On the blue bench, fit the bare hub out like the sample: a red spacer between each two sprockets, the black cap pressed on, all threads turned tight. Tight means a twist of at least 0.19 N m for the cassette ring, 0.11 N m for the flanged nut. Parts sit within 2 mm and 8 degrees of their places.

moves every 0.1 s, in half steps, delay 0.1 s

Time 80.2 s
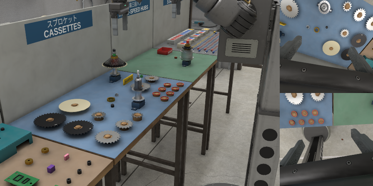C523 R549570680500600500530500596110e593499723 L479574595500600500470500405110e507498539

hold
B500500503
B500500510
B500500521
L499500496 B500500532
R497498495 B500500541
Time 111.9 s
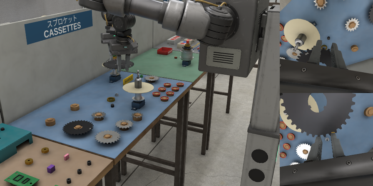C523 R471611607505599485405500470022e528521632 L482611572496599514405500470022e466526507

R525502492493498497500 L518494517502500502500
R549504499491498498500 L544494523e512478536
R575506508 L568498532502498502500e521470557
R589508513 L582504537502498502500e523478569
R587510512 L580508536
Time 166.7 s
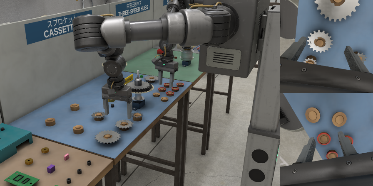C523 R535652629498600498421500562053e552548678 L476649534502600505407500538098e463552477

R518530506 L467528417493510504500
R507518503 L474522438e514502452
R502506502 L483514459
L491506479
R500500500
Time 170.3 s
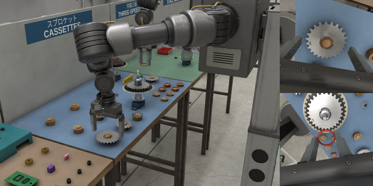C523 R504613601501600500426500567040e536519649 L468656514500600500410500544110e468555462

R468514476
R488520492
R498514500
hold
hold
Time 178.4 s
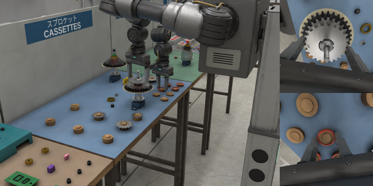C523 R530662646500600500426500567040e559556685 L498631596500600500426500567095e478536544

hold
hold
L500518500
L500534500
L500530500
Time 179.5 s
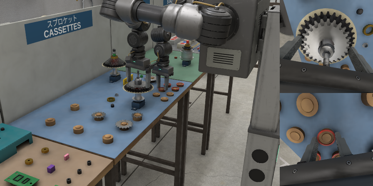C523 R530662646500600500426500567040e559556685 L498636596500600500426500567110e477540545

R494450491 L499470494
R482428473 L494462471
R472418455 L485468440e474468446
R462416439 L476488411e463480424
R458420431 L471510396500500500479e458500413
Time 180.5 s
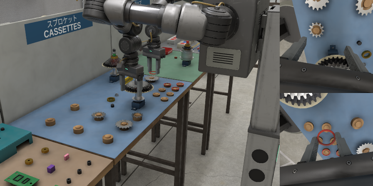C523 R516631624500600500426500567040e546533670 L489637564500600500426500567089e465538517

R451438425e461456427 L475560403
R450442423e465456426 L480562418
R450448421 L483560434
R453464426 L489548459
R458478438 L493536479
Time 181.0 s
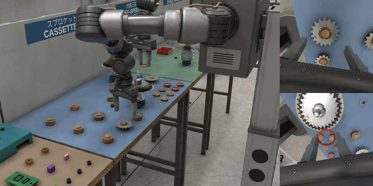C523 R504616605501600500426500567040e536523652 L484651543500600500426500567089e462549496

R473502459 L499520494
R487516480
R497516495 L500500502
hold
hold
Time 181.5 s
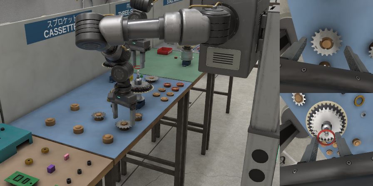C523 R498615596501600500426501567040e532524642 L483656540500600500426500567089e462553494

hold
R500524500
R500548502
R500562502
R500556502
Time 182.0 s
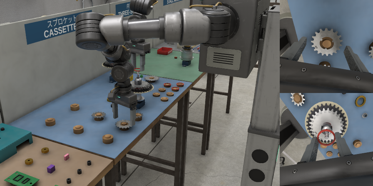C523 R498620596501600500426500567040e531527642 L483656540500600500426500567089e462553494

R502542500e493526495
R502528500e495516497
R500516500e497508497
R500510500
R500508502
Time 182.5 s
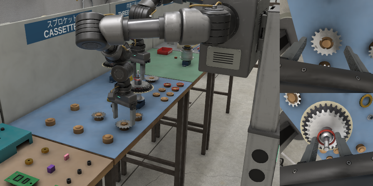C523 R498629596501600500426500567040e529534641 L483656540500600500426500567089e462553494

R500506502
hold
hold
hold
R502516500
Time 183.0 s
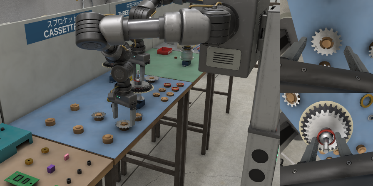C523 R498631596500600500426500567040e529535641 L483656540500600500426500567089e462553494

R502530500
R500528500
R500514500500500500514
hold
hold
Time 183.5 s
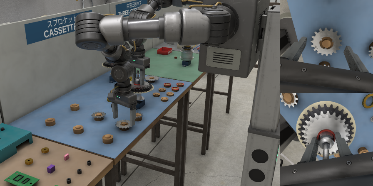C523 R498635596500600500426500567044e528538641 L483656540500600500426500567089e462553494

hold
R500498500
R500484500
R500466502
R501440506
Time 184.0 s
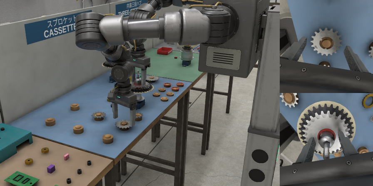C523 R498634596500600500426500567054e528538641 L483656540500600500426500567089e462553494

R503422514
R510414537e530432532
R516420564
R520448590
R523480605
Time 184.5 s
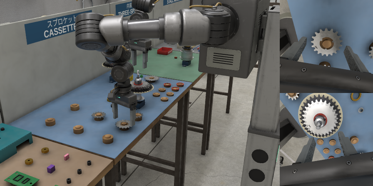C523 R500615605500600500426500567054e534524648 L483656540500600500426500567089e462553494

R527510613
R524526611500500500540
R526538607502500500540e546518570
R523544604502500500540e547520565
R524548601500500500540e543526556
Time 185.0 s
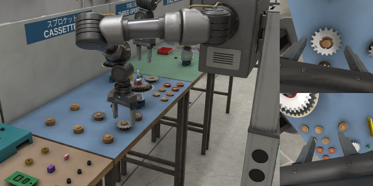C523 R506619632500600500426500567062e547525668 L483656540500600500426500567089e462553494

R522554602500500500532
R522558600
R521562598
R523562593
R523564593
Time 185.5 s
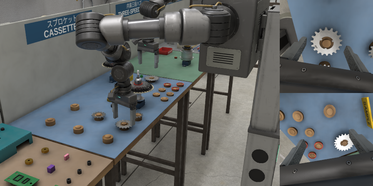C523 R512634657500600499426501567101e558533682 L483656540500600500426500567089e462553494

R522568591
R519568588e528540525
R518566580e520542516
R514558564e520546516
R509548541e515548511
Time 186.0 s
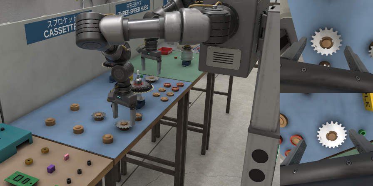C523 R517650679500600500426501567101e565544689 L483656540500600500426500567089e462553494

R505534521e507532505
R502518508
hold
hold
hold
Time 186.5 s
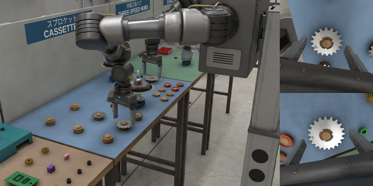C523 R517656683500600500426500567101e567551690 L483656540500600500426500567089e462553494

hold
R500504500500488500500
R500510498500476500500
R500516498500468500500
R500516498500470500500
R500512500500480500500e498516500
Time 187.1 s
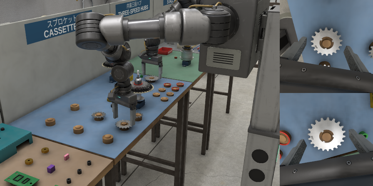C523 R517658683500600500417500556101e566552690 L483656540500600500426500567089e462553494

R500508500e507520503
Re507514503
R500502500
hold
hold
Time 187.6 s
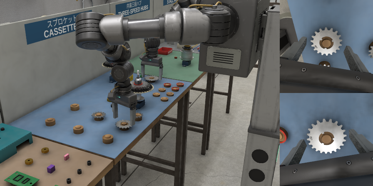C523 R517660683500600500413500549101e567555690 L483656540500600500426500567089e462553494

R500500500500500500460
R500500500500500500460
R502500500500500500460
R502500500500500500460
R500498500500500500490
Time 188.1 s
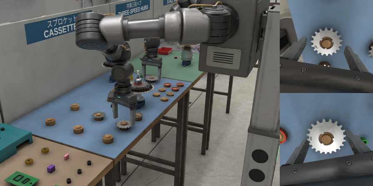C523 R517660683500600500413500549083e567555690 L483656540500600500426500567089e462553494

R500498500500500500490
R500494498500500500490
R497466486
R494436471
R488418443500496500500
R482422420500492500500e476444483
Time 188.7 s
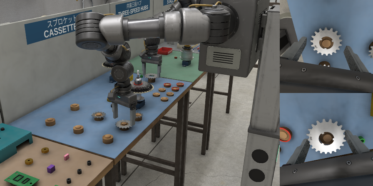C523 R517654680500600500413500549083e567551690 L483656540500600500426500567089e462553494

R477426403500490500500e466450475
R478432398500488498500e458454466
R477436396500488498500
R477440396500488500500
R477444395500488500500
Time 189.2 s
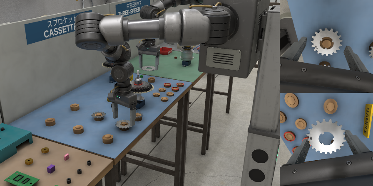C523 R512636658500600500409500541083e559539684 L483656540500600500426500567089e462553494

R476446393500488500500
R476448391498486498500
R476450393498488500500e448462432
R476452391500488500500e449442419
R476454391500488500500e452444414
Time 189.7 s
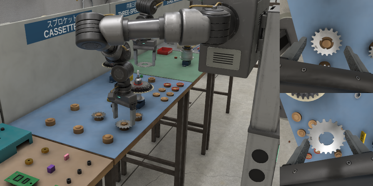C523 R506623631500600500405500531083e547531670 L483656540500600500426500567089e462553494

R476458389500486500500e454460412
R476464391500488500500e457478415
R478476398500490500500e462486420
R481490414e468496429
R487508441498498500500e477508452
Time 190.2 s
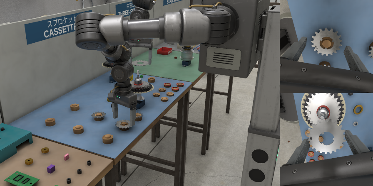C523 R500613604500600501402500522083e535522648 L483656540500600500426500567089e462553494

R494518471
R498516490
hold
hold
hold
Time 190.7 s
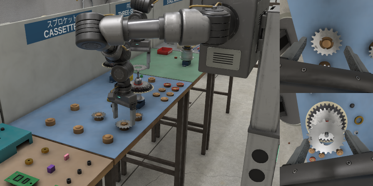C523 R498616596500600500402500521083e532524641 L483656540500600500426500567089e462553494

hold
R500524500
R500548502
R500560502
R500554500
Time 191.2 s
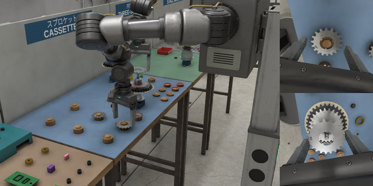C523 R498620596500600500402500521083e531527641 L483656540500600500426500567089e462553494

R500542500
R500526500
R502516500
R502510500
R500506500
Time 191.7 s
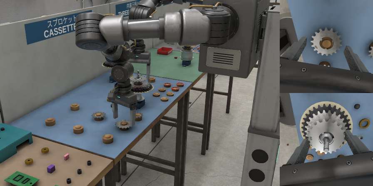C523 R498630596500600500402500521083e529534641 L483656540500600500426500567089e462553494

R500506500
hold
hold
hold
R500512500500498500500
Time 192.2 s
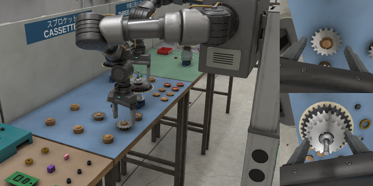C523 R498631596500600500402500521083e529535641 L483656540500600500426500567089e462553494

R500524500
R500524500
R500512500500500500519
hold
hold
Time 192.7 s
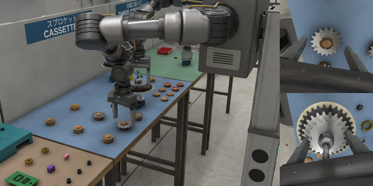C523 R498635596500600500402500520091e528538641 L483656540500600500426500567089e462553494

hold
R500498500
R500486500
R505470505
R524464523e516464527
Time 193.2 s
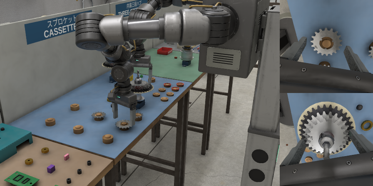C523 R498634596500600500402500520102e528538641 L483656540500600500426500567089e462553494

R545468545500502500500
R566488567500512500500
R577506581500520500460
R584524586500526500460
R584532586500528500460e557518592
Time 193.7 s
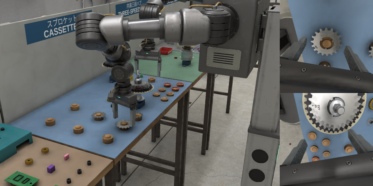C523 R512630610500600500404500529090e536533655 L483656540500600500426500567089e462553494

R581536580500528498471
R581540580500528498500
R579544581500528500500
R579550581500528500500
R577554579500528498500e574538566
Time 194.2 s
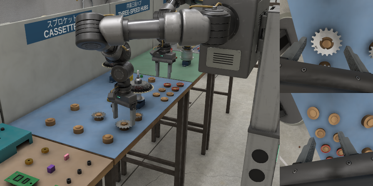C523 R532640630499600500414500551053e551540677 L483656540500600500426500567089e462553494

R574558574502526498500e574542559
R563560564502522500500e568546550
R550560548500516500500
R530550532
R514540515
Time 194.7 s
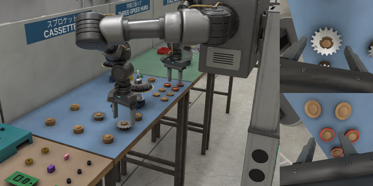C523 R547655646500600500425500566053e569551691 L483656540500600500426500567089e462553494

R503522503
hold
hold
hold
hold
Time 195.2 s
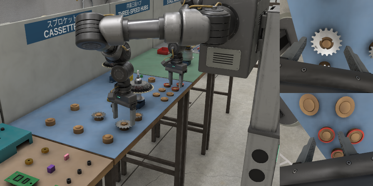C523 R548659647500600500425500566053e572555693 L483656540500600500426500567089e462553494

R500510500
R500520500
R500520500
R500512500
hold
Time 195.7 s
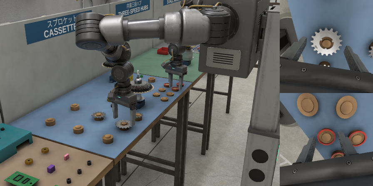C523 R548662647500600500425500566053e572558692 L483656540500600500426500567089e462553494

R500502500
hold
R500500500500502500460
R500500500500502500460
R502500500500500500460
R502500500500500500460
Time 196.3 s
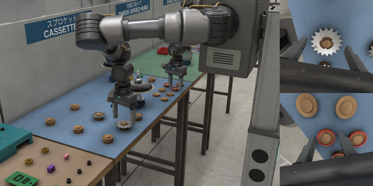C523 R548662647500600500426500567053e572558692 L483656540500600500426500567089e462553494

R500500500500500500460
hold
R495480495
R489448488
R474422473e466436483
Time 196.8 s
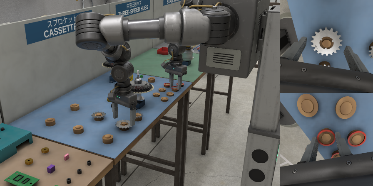C523 R548660647500600500426500567040e571558692 L483656540500600500426500567089e462553494

R457414454
R444416439
R436422434
R434426433
R432430431
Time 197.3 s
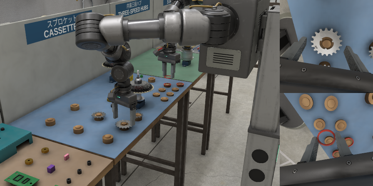C523 R536640634500600500426500567040e559542684 L483656540500600500426500567089e462553494

R431434429e439446429
R431436427e445446428
R429438428
R426440426
R426444426
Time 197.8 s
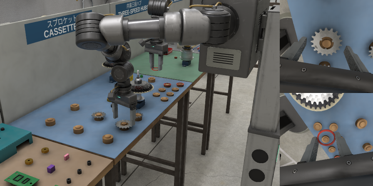C523 R518623616500600500426500567040e545529667 L483656540500600500426500567089e462553494

R426448424
R428458426
R434470433e465480417
R450490448
R471512470
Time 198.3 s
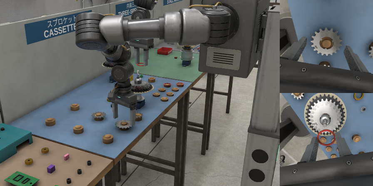C523 R501613598501600500426501567040e534522647 L483656540500600500426500567089e462553494

R487520488
hold
R500504502
hold
hold
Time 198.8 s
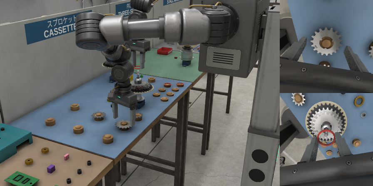C523 R498615596500600500426500567040e532524642 L483656540500600500426500567089e462553494

R500524500 L500506500500510500500
R500548502 L501512504500520500500
R500562502 L501516504500526500500
R500556500 L500516502500524500500
R502542500 L502512500500516500500
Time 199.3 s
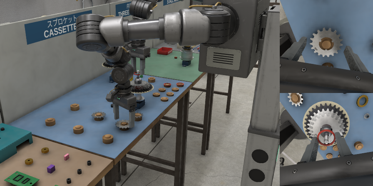C523 R498624596501600500426501567040e530529642 L483659540500600500435500576089e462554494

R502526500 L502508500
R502514500
R500510500 L500502502500500500460
R500508500 L500500502500500500460
R500508500 L500500500500500500460
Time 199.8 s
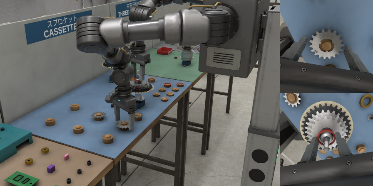C523 R498630596500600500426500567040e529534642 L483660540500600500439500579089e462556495

L500500500500500500460e498492502
L500500500500500500460
L500500500500500500490
L500500500500500500490
L500500500500500500490
hold
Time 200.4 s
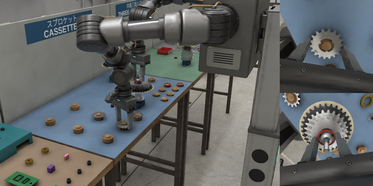C523 R498631596500600500426500567040e529535642 L483660540500600500439500579071e462555495

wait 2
R500510500
R500520500
R500520500
R500512500500500500514
hold
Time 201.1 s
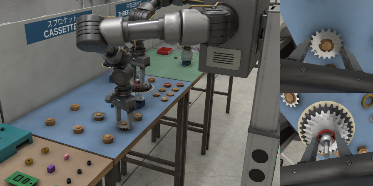C523 R498634596500600500426500567040e529537641 L483660540500600500439500579071e462555495

hold
hold
R500496500 L500494500
R500484500 L500474502
R503468503e507468505 L501448506
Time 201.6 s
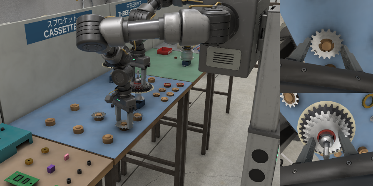C523 R498634596500600500426500567054e528538641 L483660540500600500439500579071e462555495

R513454520 L507424521500504500500
R527450541 L512410536500508500500
R542472569 L516408556500514500500
R554502588500500500500 L519414568498516500500e512428563
R557526594 L521422575498516500500
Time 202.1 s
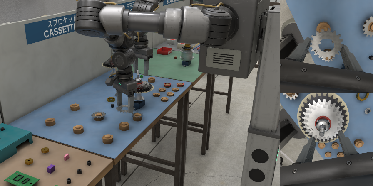C523 R502625603500600500426500567054e533530649 L485642546500600501443499582071e463542499

R557538592 L522428579500516500500
R557544590 L522432583500516500500
R554546588e553526574 L522436583500516498500
R554548586e557526572 L523440587500516500500
R554552586e557532565 L524444591502516500500
